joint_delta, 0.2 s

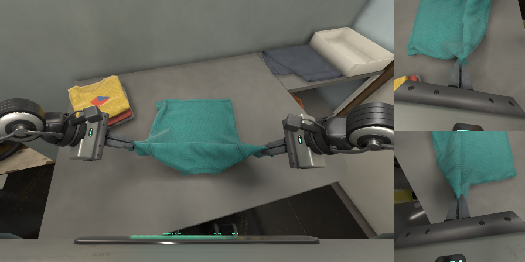R joints 74 81 -101 139 -112 44 -33, 312 -187 886, 24 45 -86, 96 0 27, 3. L joints 56 82 -82 132 -98 40 -49, 333 191 886, 23 -55 -80, -96 0 -27, 3. Torso joints 417. Base. Head 0 56. Camera 111 0 1278, 56 0 -83, 0 -100 0

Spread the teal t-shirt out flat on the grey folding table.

R300501712500504532483497 L501501501500503502499498 T499 E500499
